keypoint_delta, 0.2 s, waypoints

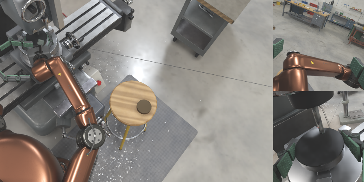R -331 1078 729, -31 36 88, 94 0 33, 99. L -261 847 467, 99 14 10, 11 -6 -99, 138. Camera 2225, 14 91 40, 99 -16 0

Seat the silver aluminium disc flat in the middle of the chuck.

R493518516506497503488499498 L501499498500501501500502501
